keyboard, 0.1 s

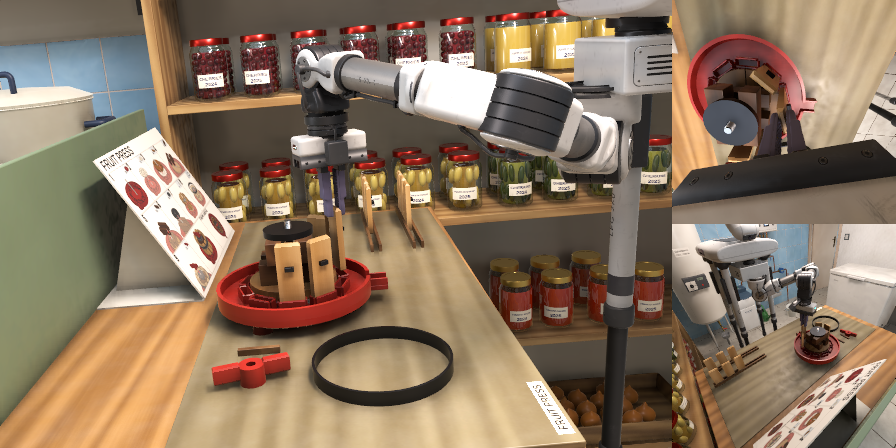R -24 267 1039, 0 100 -1, 94 0 35, 9. Base. Camera 432, -2 27 96, 100 8 0

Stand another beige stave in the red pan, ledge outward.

> f7 x9
